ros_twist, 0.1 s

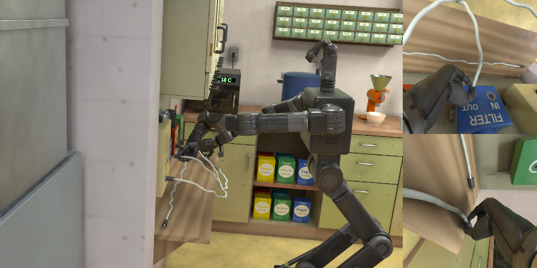R 527 -469 17, -1 -68 -73, 100 -2 0, 5, tips 15 32 124, 16 60 125, 7 45 62, -10 43 56, -22 42 51. L 625 64 172, 64 75 -20, 10 18 98, 5, tips 15 -34 124, 15 -61 125, 7 -45 63, -10 -43 56, -22 -42 51. Base. Camera 458 2012 794, 4 -97 -25, -100 -6 6

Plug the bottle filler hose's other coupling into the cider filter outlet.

right_twist: {linear: {x: 0.000, y: 0.000, z: 0.000}, angular: {x: 0.00, y: 0.00, z: 0.00}}
right_gripper: {position: 0.000}
right_thumb: {thumb_x: 0.000, thumb_y: 0.000, thumb_z: 0.000}
right_index: {index_x: 0.000, index_y: 0.000, index_z: 0.000}
right_middle: {middle_x: 0.000, middle_y: 0.000, middle_z: 0.000}
right_ring: {ring_x: 0.000, ring_y: 0.000, ring_z: 0.000}
right_little: {little_x: 0.000, little_y: 0.000, little_z: 0.000}
left_twist: {linear: {x: 0.036, y: 0.004, z: 0.000}, angular: {x: 0.00, y: 0.00, z: 0.00}}
left_gripper: {position: 0.000}
left_thumb: {thumb_x: 0.000, thumb_y: 0.000, thumb_z: 0.000}
left_index: {index_x: 0.000, index_y: 0.000, index_z: 0.000}
left_middle: {middle_x: 0.000, middle_y: 0.000, middle_z: 0.000}
left_ring: {ring_x: 0.000, ring_y: 0.000, ring_z: 0.000}
left_little: {little_x: 0.000, little_y: 0.000, little_z: 0.000}
cmd_vel: {linear: {x: 0.000, y: 0.000}, angular: {z: 0.00}}
